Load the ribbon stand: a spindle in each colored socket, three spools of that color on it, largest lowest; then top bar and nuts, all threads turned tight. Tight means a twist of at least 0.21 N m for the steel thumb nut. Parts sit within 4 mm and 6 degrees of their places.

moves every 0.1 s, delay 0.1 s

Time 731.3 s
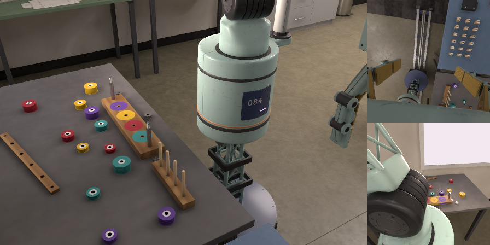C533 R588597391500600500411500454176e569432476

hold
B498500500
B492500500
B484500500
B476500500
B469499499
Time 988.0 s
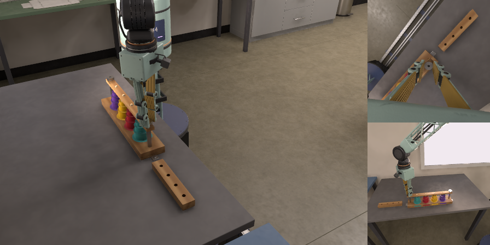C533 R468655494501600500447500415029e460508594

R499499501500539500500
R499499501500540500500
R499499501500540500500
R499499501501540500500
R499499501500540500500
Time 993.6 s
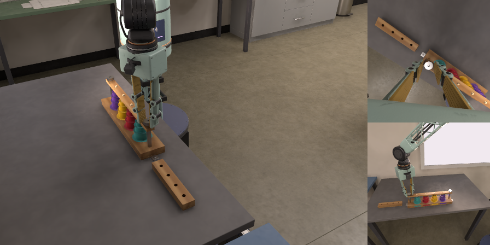C533 R468655495500600500414500551039e460508595

R500500500500460500500
R500500500500460500500
R500500500500461500500
R500500500500461500500
R500500500500460500500
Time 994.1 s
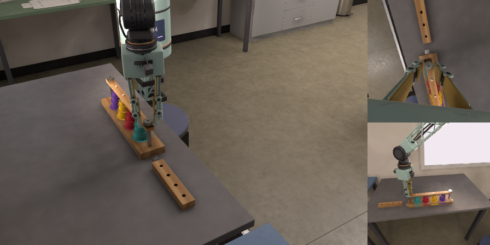C533 R468655494500600500403500477039e460508595

R500500500500460500500
R500500500500460500500
R500500500500460500500
R500500500500461501500
R500500500500461501500
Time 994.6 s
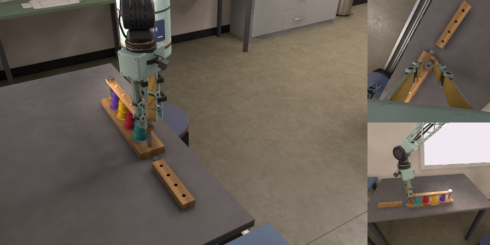C533 R468655495500600500446500416039e460508595

R500500500500460500500
R500500500500460500500
R500500500500460500500
R500500500500460500500
R499500500500461500500
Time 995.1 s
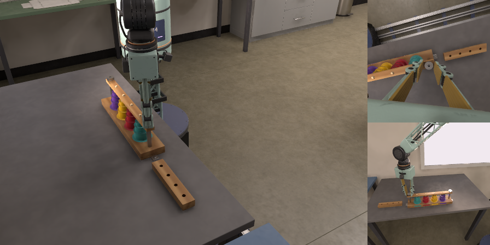C533 R468655495500600500519500402039e460508595

R500500500500461500500
R501499500500460500500
R500500500500460500500
R500500500500460500500
R500500500500461500500
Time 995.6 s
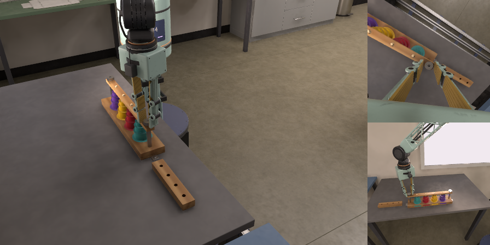C533 R468655495500600500586500449039e460508595

R500500500500461500500
R500500500500469500500
R500500500500485500500
hold
hold
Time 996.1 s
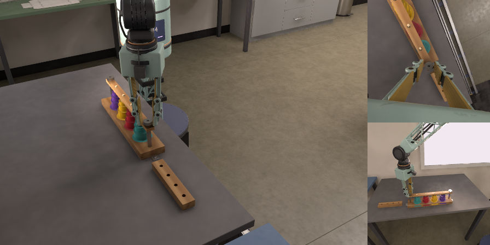C533 R468655495500600500599500490039e460508595

hold
hold
hold
R500501500
hold
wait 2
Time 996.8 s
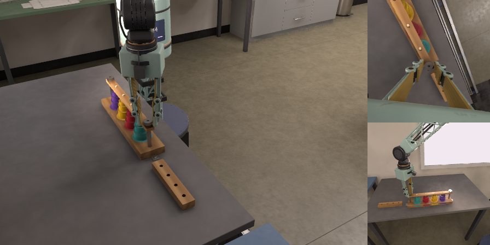C533 R468655495500600500599500489039e460508595

R500500500500500500461
hold
hold
hold
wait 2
R499500500500501500500
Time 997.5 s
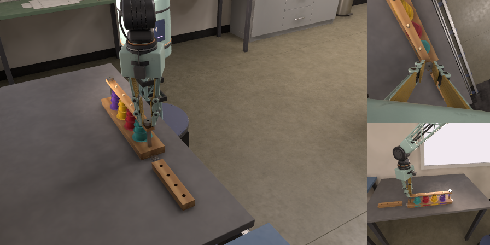C533 R468655495500600500599500489027e460508595

R499500500500508500500
R499500500500516500500
R500500500500527500500
R500500500500536500500
R499500500500540500500
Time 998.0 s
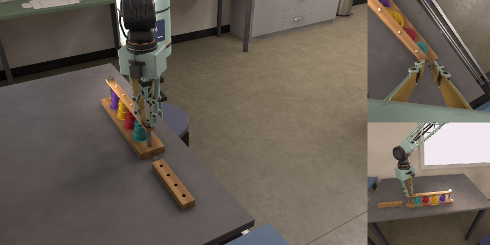C533 R468655495500600500591500459027e460508595

R499500500500540500500
R499500500500540500500
R499500500500540500500
R499500500500540500500
R499500500500540500500
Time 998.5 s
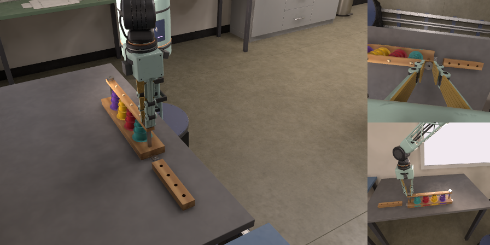C533 R468655495500600500537500407027e460508594

R499500500500540500500
R499500500500540500500
R499500501500540500500
R499500501500540500500
R499500501500540500500
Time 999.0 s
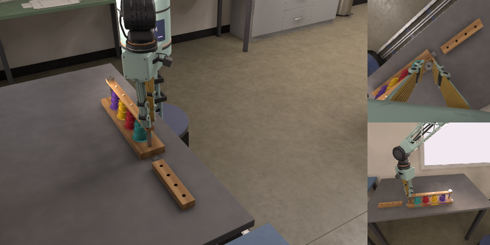C533 R468655494500600500463500407027e460508594

R499500501500540500500
R499499501500540500500
R499499501500540500500
R499499501500540500500
R499499501500540500500
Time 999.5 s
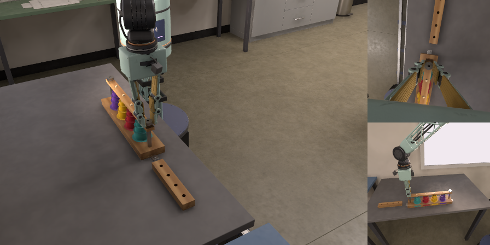C533 R468655494500600500409500459027e460508595

R499499501500540500500
R499499501500539500500
R499499501500539500500
R499499501500540500500
R499499501500540500500
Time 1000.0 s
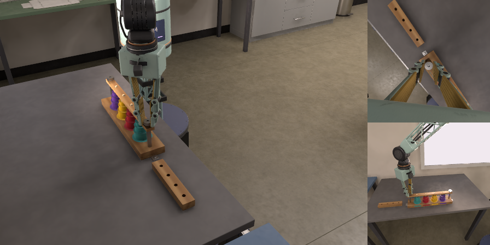C533 R468655494500600499405500532027e460508595

R500499501500540500500
R500499501500540500500
R500499501500540500500
R499499501500540499500
R499499501500540499500
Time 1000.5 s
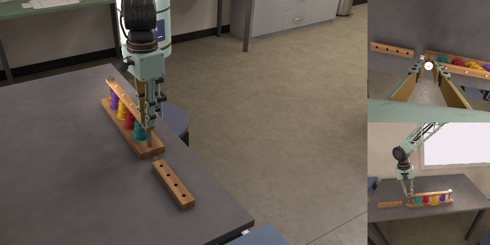C533 R468655494500600500461500592027e460508594

R500499501500540500500
R500499501500540500500
R500499501500540500500
R500499500500540500500
R500499500500540500500
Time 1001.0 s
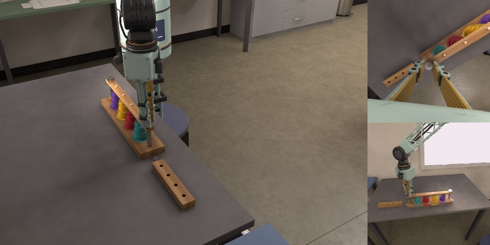C533 R468655495500600500528500596027e460508594

R500499500500540500500
R500499500500539500500
R500499500500539500500
R500499500500540500500
R500499500500535500500
